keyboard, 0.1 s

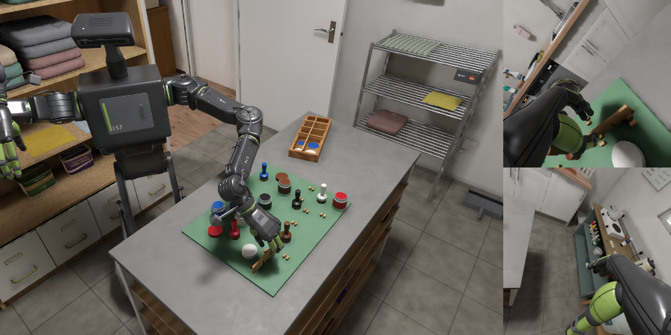R -595 528 701, 0 100 0, 34 0 -94, 96, tips 15 -12 123, 21 106 124, 4 106 125, -13 107 122, -28 104 102. L 48 840 671, 17 98 8, -76 8 64, 29, tips 15 -25 124, 23 -68 125, 7 -68 125, -10 -40 66, -21 -39 60. Base. Camera 908, 0 62 78, 100 0 0

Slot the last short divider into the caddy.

-
